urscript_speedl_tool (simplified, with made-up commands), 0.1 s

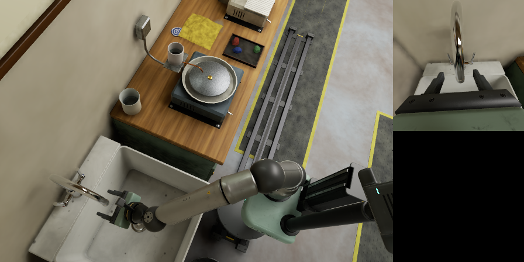R -225 1007 140, -80 53 28, 33 0 95, 70. Base. Camera 2116, 8 92 39, 100 -9 0

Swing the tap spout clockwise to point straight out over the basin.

speedl(in_tool([0.003, -0.005, -0.198, 0.00, 0.00, 0.00]), a=5)
rq_move(92)
set_base([0.000, 0.000, 0.00])
